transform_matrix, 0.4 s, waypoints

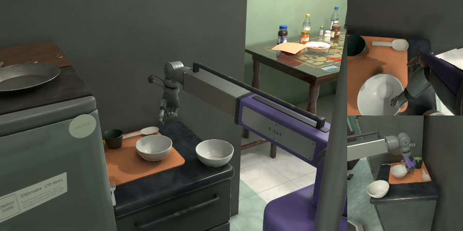R 786 216 131, -36 46 -81, 73 -39 -56, 65, tips 15 -10 122, 16 103 119, 6 37 88, -9 32 80, -19 33 75. Camera -456 718 827, 82 -37 -45, -43 -90 -5
matrix: 0.576 0.733 -0.363 0.786 0.793 -0.393 0.464 0.216 0.197 -0.555 -0.808 0.131; gripper: 0.065; thumb: 0.015 -0.010 0.122; index: 0.016 0.103 0.119; middle: 0.006 0.037 0.088; ring: -0.009 0.032 0.080; little: -0.019 0.033 0.075

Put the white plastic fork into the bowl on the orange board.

matrix: 0.414 0.835 -0.363 0.767 0.886 -0.278 0.371 0.247 0.209 -0.475 -0.855 0.131; gripper: 0.046; thumb: 0.015 0.005 0.122; index: 0.015 0.090 0.123; middle: 0.006 0.037 0.086; ring: -0.008 0.032 0.078; little: -0.017 0.032 0.070
